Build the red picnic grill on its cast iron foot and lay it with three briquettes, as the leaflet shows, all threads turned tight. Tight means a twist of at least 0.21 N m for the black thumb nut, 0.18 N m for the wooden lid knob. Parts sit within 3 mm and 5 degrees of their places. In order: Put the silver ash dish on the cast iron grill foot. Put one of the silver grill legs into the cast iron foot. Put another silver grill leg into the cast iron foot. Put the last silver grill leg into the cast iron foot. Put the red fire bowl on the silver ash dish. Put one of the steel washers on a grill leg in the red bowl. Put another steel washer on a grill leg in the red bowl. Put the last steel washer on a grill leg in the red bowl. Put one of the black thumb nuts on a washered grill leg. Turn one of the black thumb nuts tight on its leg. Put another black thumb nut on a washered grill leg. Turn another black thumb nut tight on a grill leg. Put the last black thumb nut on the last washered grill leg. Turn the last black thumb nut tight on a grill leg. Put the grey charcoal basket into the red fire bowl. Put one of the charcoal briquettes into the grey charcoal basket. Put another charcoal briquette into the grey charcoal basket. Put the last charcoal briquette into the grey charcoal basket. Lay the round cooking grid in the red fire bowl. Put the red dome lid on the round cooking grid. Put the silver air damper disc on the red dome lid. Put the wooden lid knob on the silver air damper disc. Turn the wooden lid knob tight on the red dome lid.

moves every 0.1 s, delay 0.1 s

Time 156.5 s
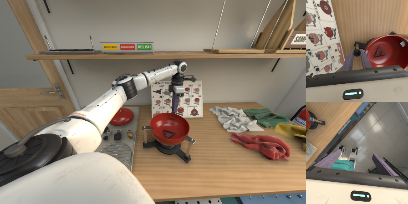C530 R574533241500600500565500424128e583483168 L530593388501600500487500401027e468538347 E550530

L500500500501554500500
L499500501500554500500
L500500501500554500500e498497499
L500500500500552500510
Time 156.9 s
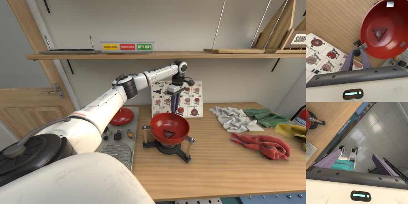C530 R574533241500600500565500424128e583483168 L530593388500600500418500442027e468538347 E550530

L500500500500540500508
L500500500500527500500
L500499500500514500500
hold
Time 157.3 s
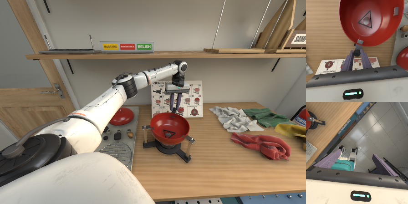C530 R574533241500600500565500424128e583483168 L530593388500600500400500493035e468538347 E550530

hold
hold
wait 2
L500501500500491500500
L500501500500479500500
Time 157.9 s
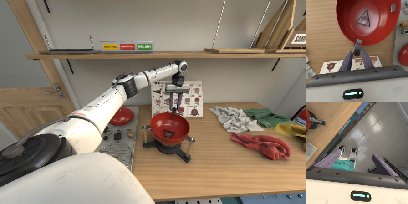C530 R574533241500600500565500424128e583483168 L530593388500600500401500488035e468538347 E550530

L500501500500464500500
L500500500500452500500e499498500
L500500500500447500500
L500500500500446500500
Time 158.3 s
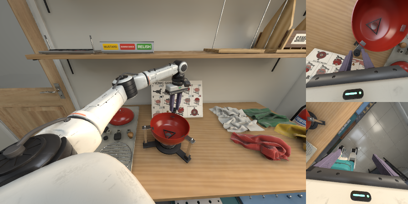C530 R574533241500600500565500424128e583483168 L530593388500600500423500437035e468538347 E550530

L500501500500447500500
L500500500500447500500
L500500500500446500500e500497500
L500500500500446500500
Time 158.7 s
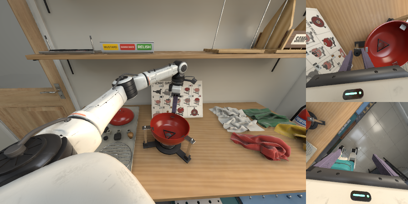C530 R574533241500600500565500424128e583483168 L530593388500600500494500400035e468538347 E550530

L499500500500446500500
L500501500500446500500
L500500500500446500500
L500500500500447500500
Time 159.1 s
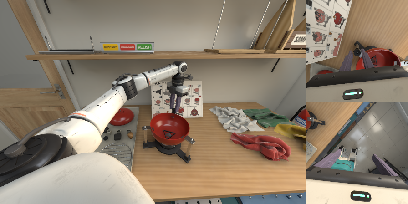C530 R574533241500600500565500424128e583483168 L530594388500600501570501429035e468539347 E550530

L500500500500447500500e499498499
L500500500500446500500
L500499500500446499500
L500500500500446499500
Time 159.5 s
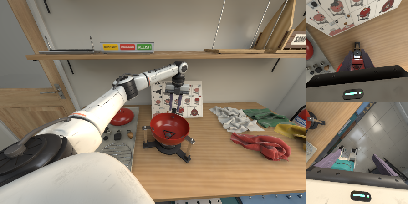C530 R574533241500600500565500424128e583483168 L530593388499600501600501503035e468539347 E550530

L500500500500446500500
L500500500499447500500e500499499
L500500500500447500500
L500500500500446500500
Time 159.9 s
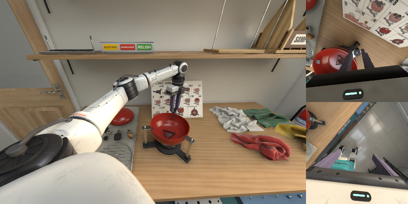C530 R574533241500600500565500424128e583483168 L530593388500600500565500576035e469540347 E550530

L500500499500446500500
Re500501500 L500500500500448500484e499499500
L500500500500460500500
L500500500500475500500
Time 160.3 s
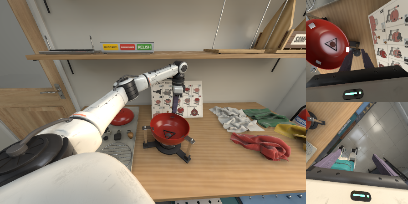C530 R574533241500600500565500424128e583483168 L530593388500600500492500600035e469540347 E550530

L500500500500496500500
L500500500500516500500
L500500500500535500500
L500500500500548500500
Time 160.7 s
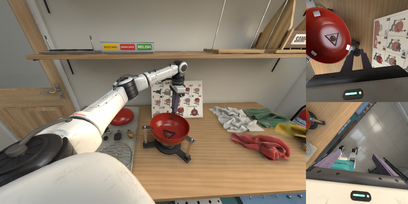C530 R574533241500600500565500424128e583483168 L530593388500600500497500600027e469540347 E550530

L500500500500553500500
L500500500500554500500e499495500
L500500500500554500500
L500500500500553500500
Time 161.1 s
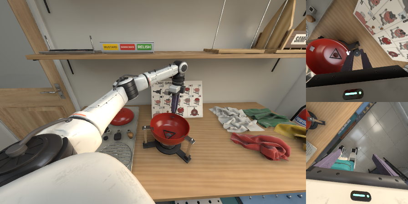C530 R574533241500600500565500424128e583483168 L530593388500600500571500571027e468539347 E550530

L500500500500553500500
L500500500500554500500
L500500500500554500500
L500500500500554500500e500497500
